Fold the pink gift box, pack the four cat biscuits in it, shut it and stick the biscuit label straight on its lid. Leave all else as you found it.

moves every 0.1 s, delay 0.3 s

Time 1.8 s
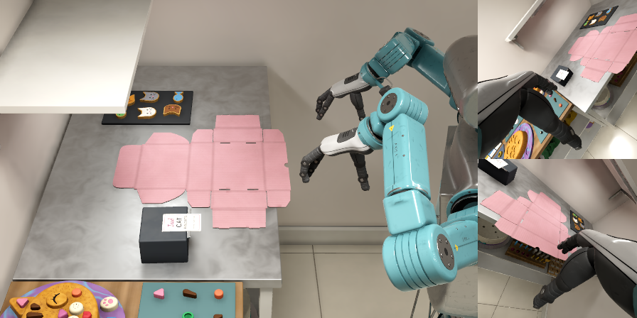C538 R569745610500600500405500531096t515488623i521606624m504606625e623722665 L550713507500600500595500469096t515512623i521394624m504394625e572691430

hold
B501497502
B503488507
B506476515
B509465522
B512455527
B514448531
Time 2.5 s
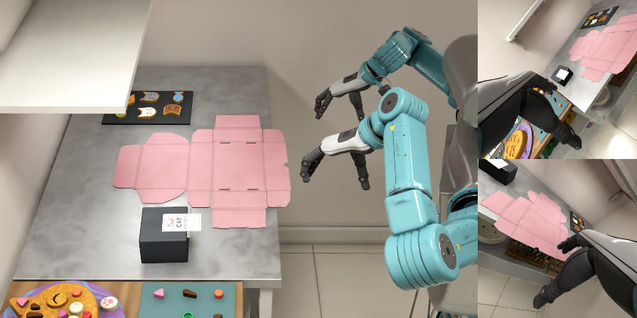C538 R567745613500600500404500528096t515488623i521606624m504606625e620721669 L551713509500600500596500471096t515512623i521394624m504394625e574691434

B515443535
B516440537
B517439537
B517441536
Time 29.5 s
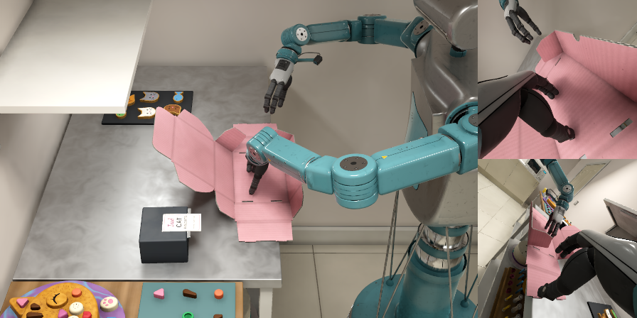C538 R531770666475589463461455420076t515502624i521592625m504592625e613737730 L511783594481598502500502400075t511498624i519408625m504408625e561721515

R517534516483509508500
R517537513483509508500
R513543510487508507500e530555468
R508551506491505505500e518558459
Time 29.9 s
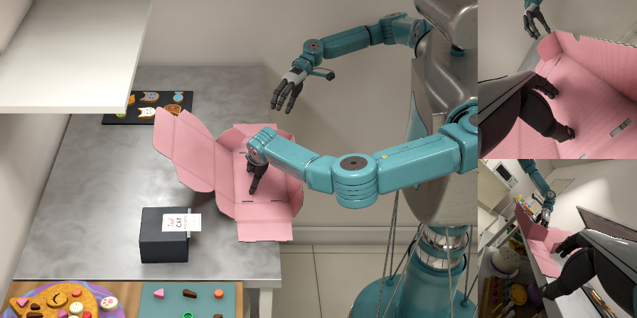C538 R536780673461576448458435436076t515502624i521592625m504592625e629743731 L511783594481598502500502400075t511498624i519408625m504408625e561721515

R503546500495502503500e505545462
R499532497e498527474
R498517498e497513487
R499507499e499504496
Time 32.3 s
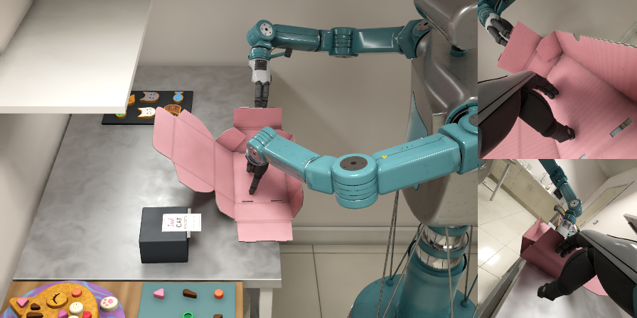C538 R517760645499597475495475403076t515502624i521592625m504593625e578738706 L511783594481598502500502400075t511498624i519408625m504408625e561721515

R499488496m500501501e498492501
R499477504
R499473505m500500501
R499476500500500501500 L504508497
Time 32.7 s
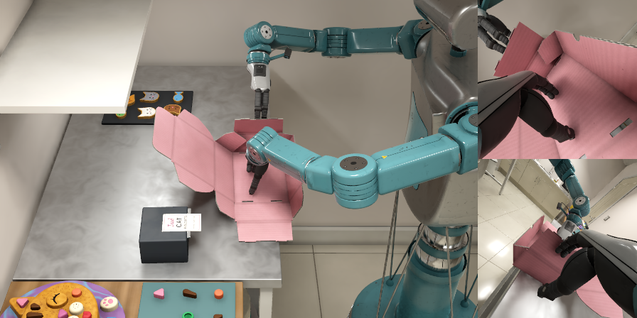C538 R517757638499598480495480402076t515502624i521592625m504593625e575736702 L511783594481598502500502400075t511498624i519408625m504408625e561721515

R498487487503499503500m500499500 L504491492498499498500e501489494
R496499474507498505500 L505469487498498498500e503477487
R496505466509497507500 L505448483499497499500t502501500i501500500m500499500e507469481
R496507464509497508500 L511446478499496499500e511470476
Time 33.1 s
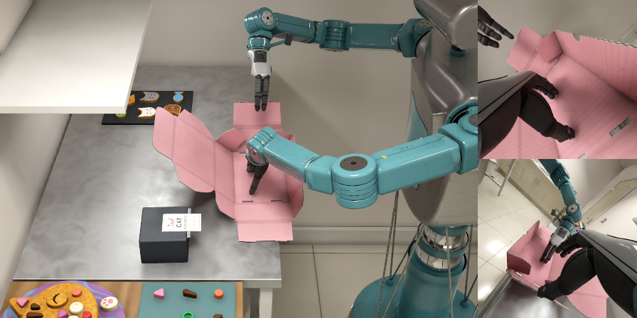C538 R516748637497598481496481402076t515502624i521592625m504593626e573731702 L512782592482598500500500400074t514498624i520408625m504408625e562720514

R496512465508497507500 L525461471499495497500e518476467
R496518467508497506500 L538481464499493495500t500501500e527484457
R497525473506498505500 L545493460500491494500e532490456
R499531480503499503500 L548498460499491493500
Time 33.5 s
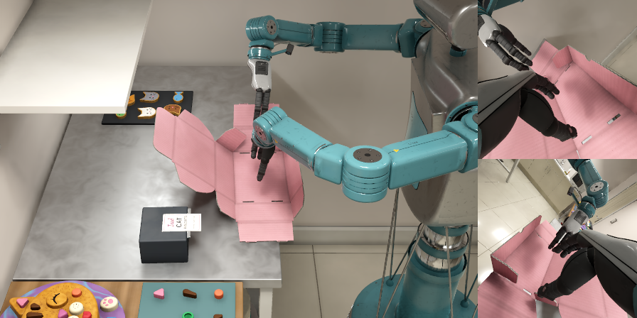C538 R515751623487599494501494400076t515502624i521592625m504593626e567729692 L517762583484599498506499400075t515498624i521408625m504408625e567708503

R500535487 L550499461499492493500
R500536490 L549501461499492493500
R500537491 L546509462499491493500
R500537493 L541518466499492494500
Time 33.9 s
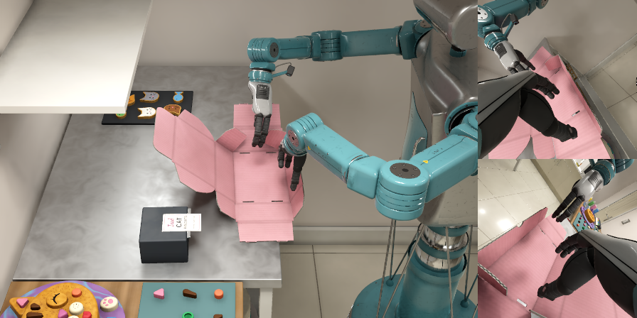C538 R514763613483599499503500400076t515502624i521592625m504593626e566733686 L538760566493600496519498402076t515499624i521408625m504408625e583705485

R500533496 L525535478499495496500
R500528499 L509547491e505511497
R499521500 L500542498e495508502
R500514500 L498529499
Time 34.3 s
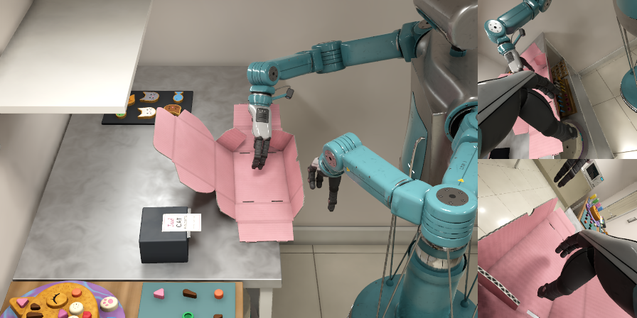C538 R514779610483599499503500400076t515502624i521592625m504593626e568741684 L555768553500600495529495404076t515499624i521408625m504408625e600710473

R500508501 L499515500
R500508501502500500500
Rt501500500i500501501 L498501500
hold
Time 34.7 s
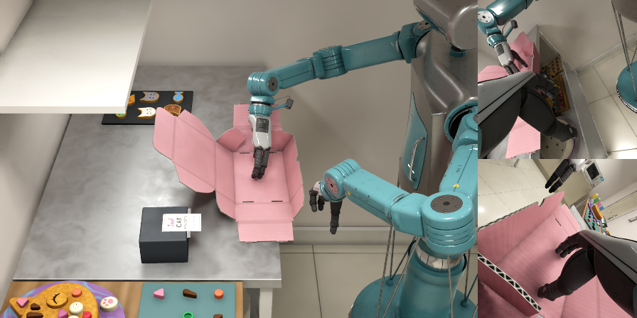C538 R514783610482598498504499400076t514501624i521592625m504593626e569743684 L555781552501600495529495404076t515499624i521408625m504408625e598713474

hold
Rt502500500i501501500
Ri501502500
L498500499
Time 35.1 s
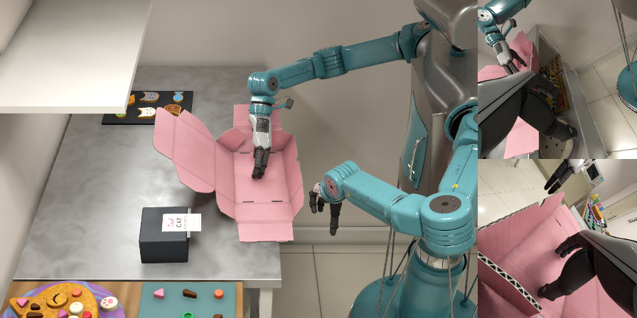C538 R514783610482598498504498400076t514501624i521591626m504593626e569743684 L555781552501600495529494404076t515499624i521408625m504408625e598713474

hold
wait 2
Ri501502500 L487498494
L474495488
L463491490
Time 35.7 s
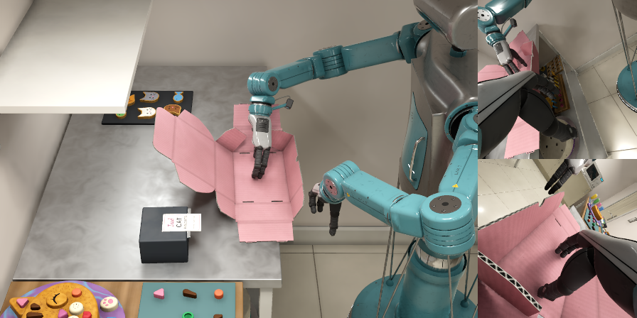C538 R514783610482598498504498400076t515501624i521592626m504593626e569743684 L555781552501600495529494404076t515499624i521408625m504408625e598713474

Ri501503499 L456490497
L455491512
L461493525
Ri501503500 L473497536e467495528
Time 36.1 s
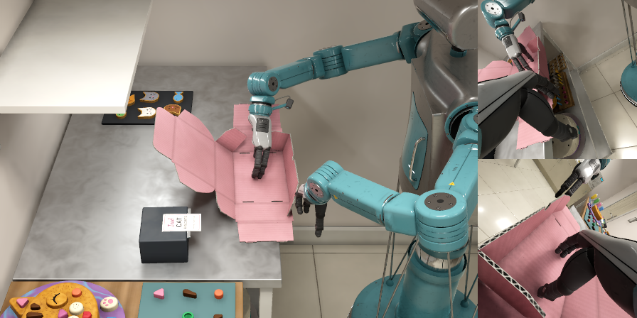C538 R514783610482598498504499400076t515501624i521592625m504593626e569744684 L538777549501600495529495404076t515499624i521408625m504408625e592712477

L485502541e470495529
Rt502501501 L498506540e478497523
L508509535e484500518
L512510527e490500512
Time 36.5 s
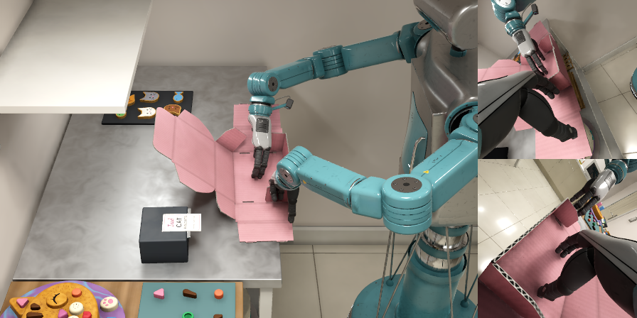C538 R514783610482598498504499400076t515501624i521592625m504593626e569743683 L528776562502600494529494404076t515499624i521408625m504408626e578710489

L512509519
Rt502500500 L509506510
Rt500501500i500499501 L502502503i501499500
Rt500505501i500495501m500498500 L486488493i501498500
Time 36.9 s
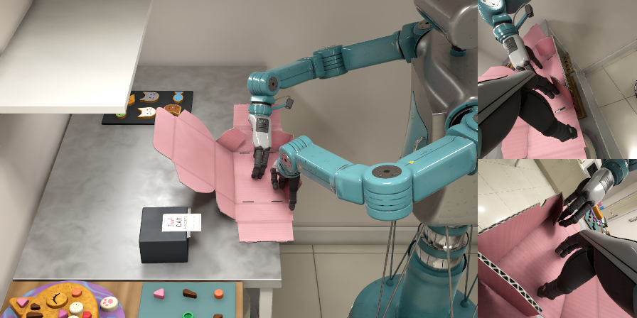C538 R514783610482598499504499400076t515502625i521592625m504593626e569743683 L532780574501600494529494405076t515499624i521409625m504408625e573710495

Rt500507501i500494501m500497500 L472474484
Rt501508500i500494500 L470461478i500499500
Rt501511500i500492500m500497499 L474456474500497499500i500501500
L472468464500490500500e509488490
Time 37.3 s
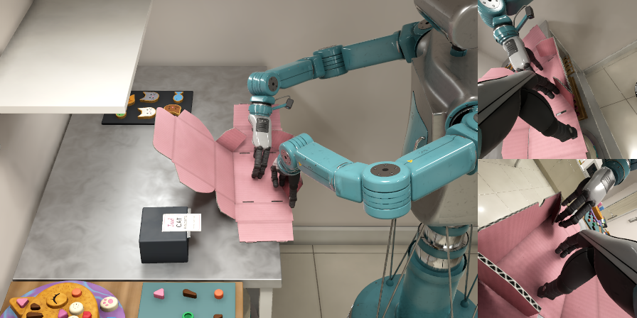C538 R514783610482598498504499400075t515502625i521591626m504591626e569743683 L528775572501600495529495405076t515499624i522407625m504408625e573709495

Rt501508500i500494501m500499500 L468488455500483500500e511494488
Rt501505500i500496501m500501500 L464503452500480500500e508501491
Rt501502500i500498500m500502500 L461512455500480500500e502506497
Rt501499500i500499500m500502500 L457524466500486500500e489513510
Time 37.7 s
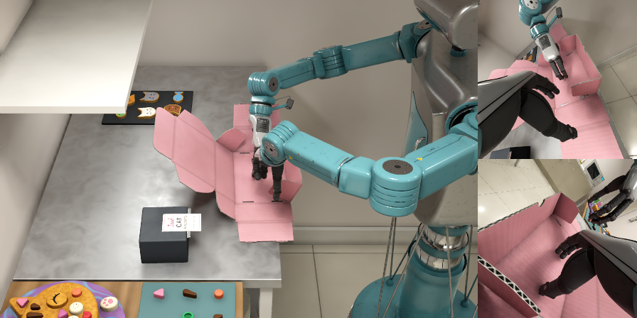C538 R514783610482598499504499400068t514507625i521591625m504589625e569743683 L514762554502600495545495411076t515499624i522408625m504408625e576705491

Rt501498500i501500500m500502500 L454533480499493500500e480518523
Rt501497500 L457536497
L465534509
Rt501496500i500501500m500501500 L479525518
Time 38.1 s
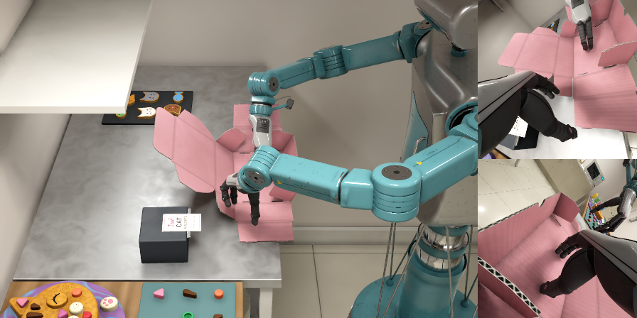C538 R514783610482598499504499400069t514507625i520590625m504591625e569743683 L498770542504600496560495420076t515499624i522408625m504408625e573710494

L492514521500500501500
L498506515
Rt501496500
hold
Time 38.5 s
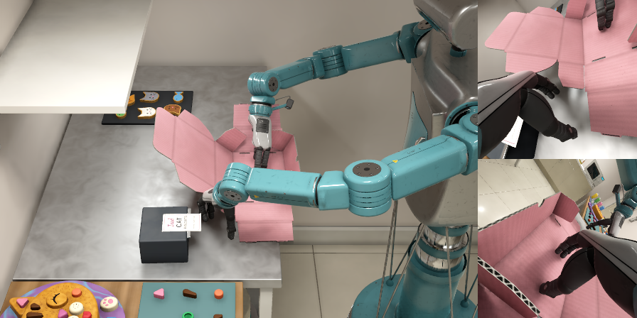C538 R514783610482598499504499400070t514506625i521591625m504592625e569743683 L489780547504600496560494420076t515499624i522408625m504408625e565717506

hold
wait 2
L509498498t500494500i500506500m500505500
L521494497t500488500i500511500m500511500
L532488497t500488500i500512500m500512500e519483469
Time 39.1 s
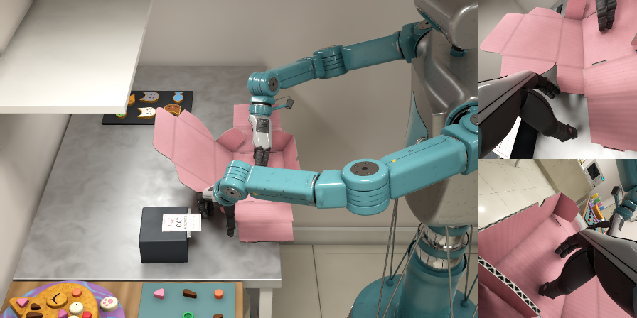C538 R514783610482598499504499400072t514504625i520591625m504592625e569743683 L489781549503600496560495420076t515499624i522408625m504408625e565718506

L538484502t500489500i500512500m500512500e522479469
L537485520t500489500i500512500m500512500e514481482
L530489539t500490500i500511500m500511500e501486499
L517497549t500491500i500505500m500506500e489490515
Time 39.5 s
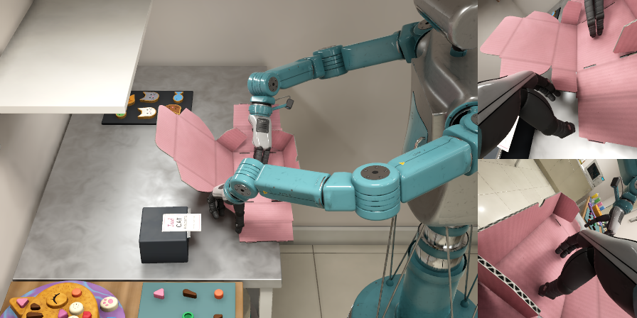C538 R514783610482598499504499400072t514504625i521591625m504592625e569743683 L499777548502600495561495421054t515488624i521419625m504419626e573711495

L505504549t500497500i500503500m500504500e482494526
L496509542t500497500
L492515534t500497499i500504499m500503499
L491518525t500491498i500507499m500503499
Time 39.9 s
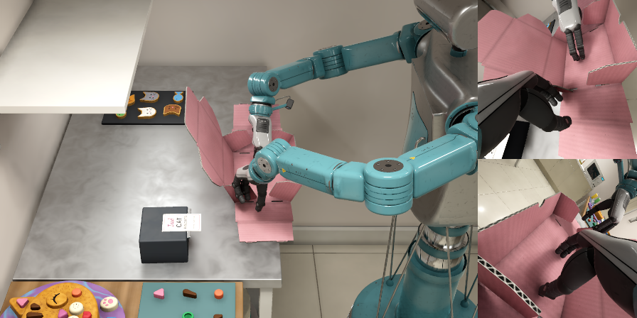C538 R514783610482598499504499400073t514504625i520591625m504592625e569743683 L510773564503600495560495420031t515477624i521430625m504430626e570706499

L492516517t500499500i501500500m500499500
L494511510t500502501i500498501
L498504505m500496501
L511492498
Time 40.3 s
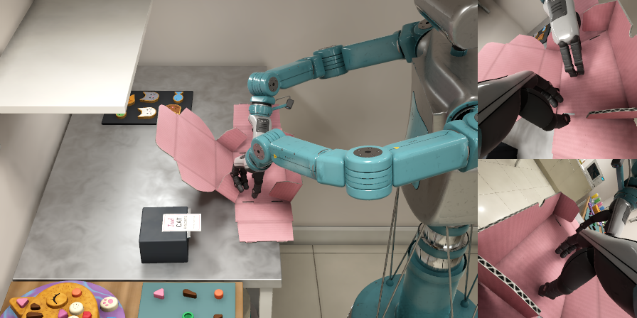C538 R514783610482598499504499400073t514504625i520591625m504592625e569743683 L507779577503600496560494420021t515471623i521435625m504435624e564710509

L524480492
L520466491e512475481
L509457494500502500500
L497461497500510500500m500501500
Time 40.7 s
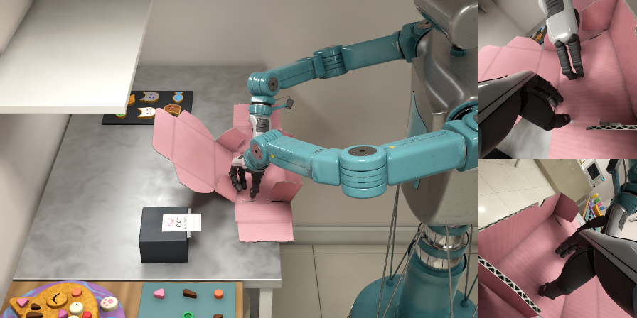C538 R514783610482598499504499400073t514504625i520591625m504592625e569743683 L511777578503600496560495420028t515474625i521432626m504431625e566707506

L488473496501518501500
L484488495502524501500
L484499495502528501500
L486504495502527502500
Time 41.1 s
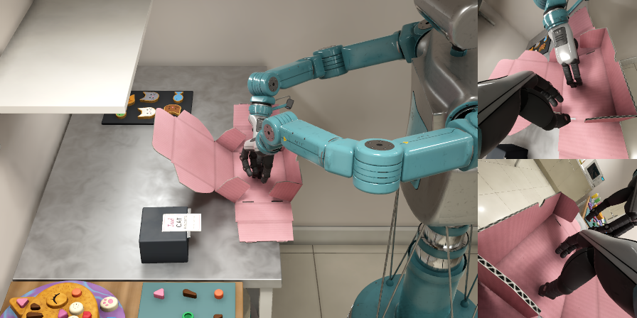C538 R514783610482598499504499400073t514504625i520591625m504592625e569743683 L512762576501600496552496415028t515475625i521432626m504431625e568702503

L488505496501523502500
L491504497501517502500
L494502498501511501500
hold
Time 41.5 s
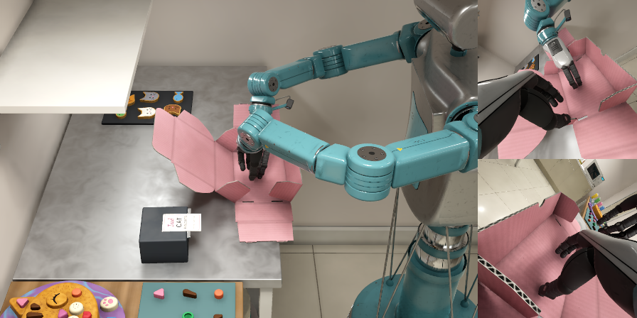C538 R514783610482598499504499400073t514504625i520591625m504592625e569743683 L506761574498600499517499401028t515475625i521432626m504432625e564710508

hold
L499502500
hold
hold
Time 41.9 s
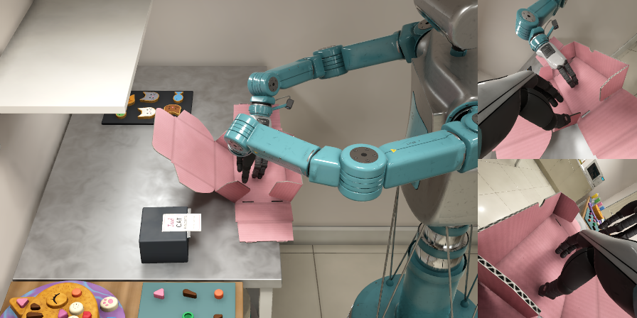C538 R514783610482598499504499400073t514504625i520591625m504592625e569743683 L504761573497600500503501400028t515475625i521432626m504432625e563712511

hold
L499508500t500494500i500506500m500505500
L498517500499500500500e500504501
L498523500t500494500i500507500m500505500e499507502
L499523500t500495500i500507500m500505500e500509501
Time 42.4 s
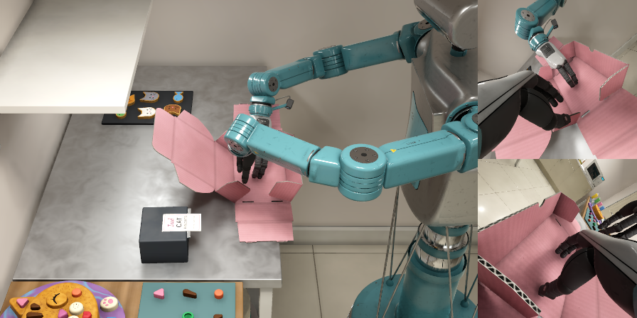C538 R514783610482598499504499400073t514504625i520591625m504592625e569743683 L504762573497600500504500400027t515475625i521432626m504432625e563712511

L499520499t500495500i500507500m500505500
L499516499t500495500i500507500m500505500
L499511500t500495500i500507500m500506500
L499507501t500495500m500506500
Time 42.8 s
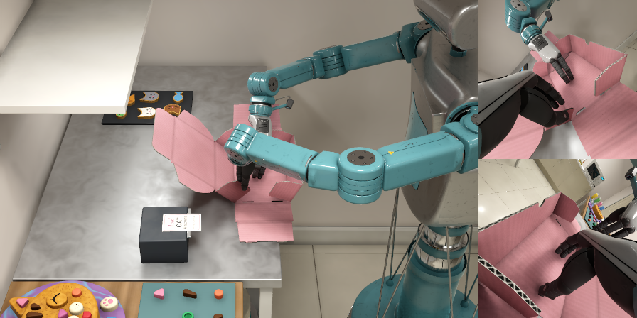C538 R514783610482598499504499400073t514504625i520591625m504592625e569743683 L504771573497600499504499400012t515467625i521441626m504439626e563716511

Lt500494500m500506500
L499502500t500494498i500506498m500502499
Lt501484493i499513495m500504497
Lt503474487i498520491m501507495
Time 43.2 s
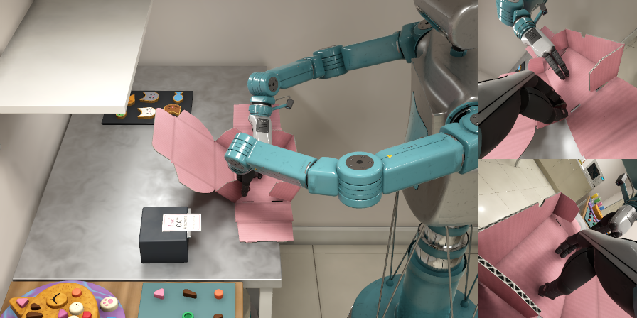C538 R514783610482598499504499400073t514504625i520591625m504592625e569743683 L504775573497600499504500400001t515463625i521447626m504446626e562717512

Lt503471485i497521489m501508495
Lt503471486i497521490
L502502500500500501500
L505503500500500503500
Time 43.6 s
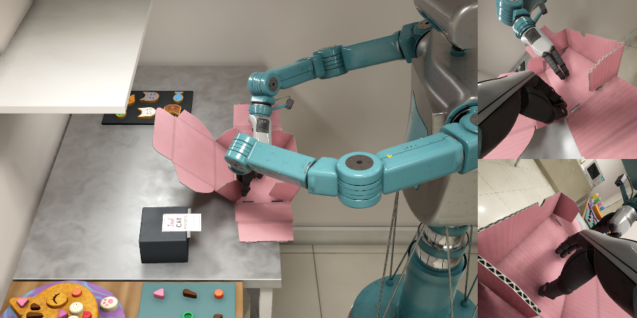C538 R514783610482598499504499400073t514504625i520591625m504592625e569743683 L504775573497600499504499400000t515461624i521449626m505447624e563718512

L508506500500500508500m500507497
L511509500499500514500
L512512500499500516500
L511513500500501515500
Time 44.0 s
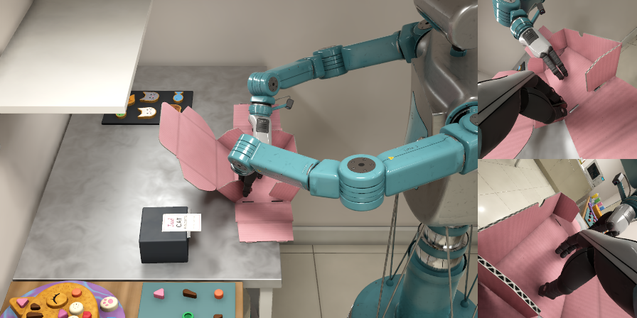C538 R514783610482598499504499400073t514504625i520591625m504592625e569743683 L506776573488599499504500400000t515461624i522449626m505448624e564717508

L509514500500501513500e510497484
L507514500500500511500
L504515500500500507500
L502517500
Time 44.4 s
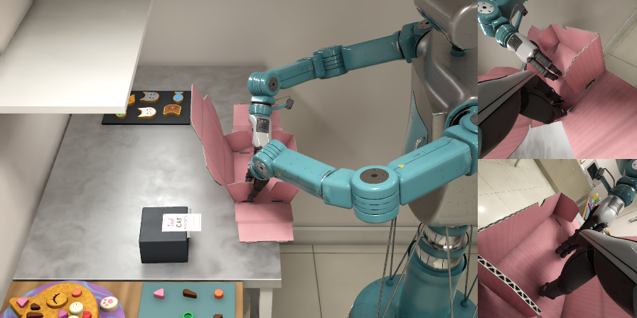C538 R514783610482598499504499400073t514504625i520591625m504592625e569743683 L510780573467595499504500400000t515461624i522449626m505448624e570717499

L501517499499500500500t505471486i497522489
L500518498
hold
hold
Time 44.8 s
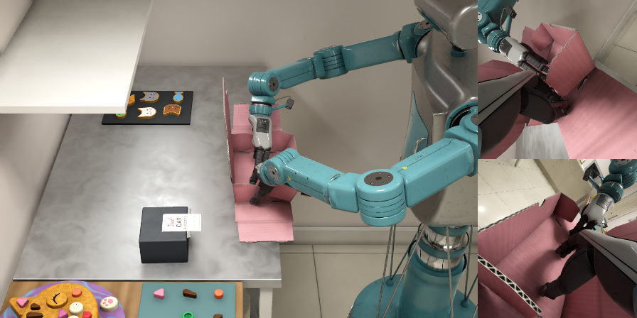C538 R514783610482598499504499400073t514504625i520591625m504592625e569743683 L511782574459591500504501400000t515461624i521450625m505448624e571717497

R499488501
R499466501t502495500i501504501m500504501e493480504
R498446500t501489500i501506501m500510501
R500443502500501499500t500486498i501512499m500513500
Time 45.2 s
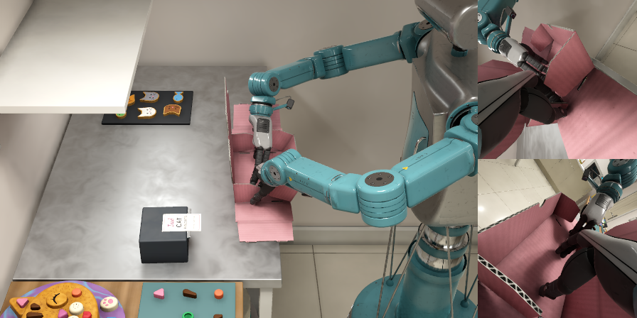C538 R514782610483598499504500400073t515503625i520592625m504592625e568743684 L511783574459591500504502400000t514462624i520451625m505449624e571717497

R502446512498508496500i500508499m500510499
R506453524497515494500i500507498
R509468537496521491500
R511481544495525489500
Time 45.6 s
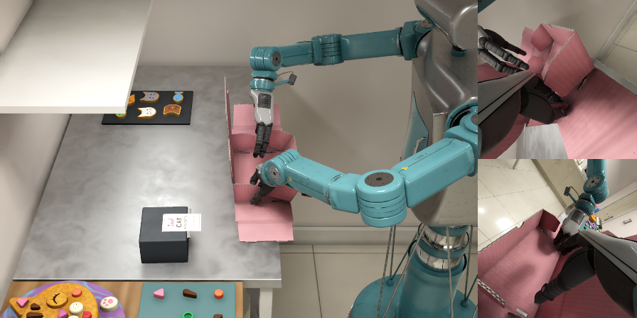C538 R515758612484599499499499400096t515490624i521603625m504604626e565731686 L511783574459591500504502400000t514462624i520451625m505449624e571717497

R512489548495528488500t500499500
R512491548495528488500e528495542
R512492548495528488500
R512492548495528488500
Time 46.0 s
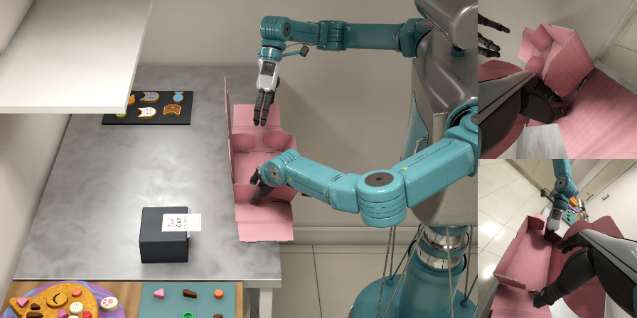C538 R522747633499600495458495409096t515488623i521606624m504606625e573729702 L511783574459591500504502400000t514462624i520451625m505449624e571717497

R511494548495528488500
R508497546495528489500
R502507542495528489500
R495517537495528488500
